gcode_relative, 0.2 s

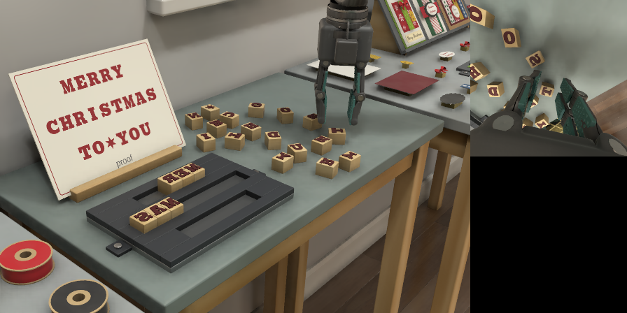R 680 -55 813, -1 0 -100, -49 -87 1, 39. Camera -105 499 1195, 81 -38 -45, -41 -91 2

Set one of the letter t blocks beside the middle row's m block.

G91 G1 X-0.1 Y0.0 Z-14.4
